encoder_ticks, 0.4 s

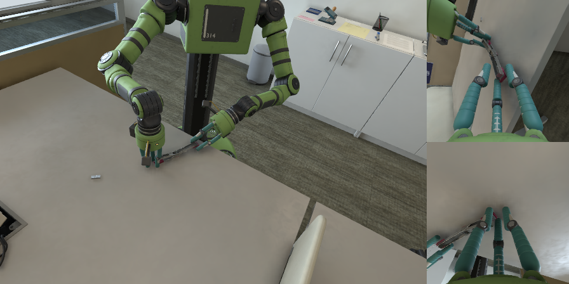R joints 51 41 -43 79 -121 101 2, 532 -301 13, -1 2 -100, 37 -93 -2, 21. L joints 37 19 -65 97 -128 30 -42, 473 -148 27, 33 -85 -41, -88 -12 -46, 32. Torso joints 632. Camera 1090 -323 647, -68 26 -69, 24 96 13
2628,2510,1553,2952,674,3194,2071,21,2468,2266,1310,3147,592,2395,1571,32,632

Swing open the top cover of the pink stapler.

2628,2510,1553,2952,674,3194,2071,36,2468,2265,1310,3146,593,2395,1571,32,632
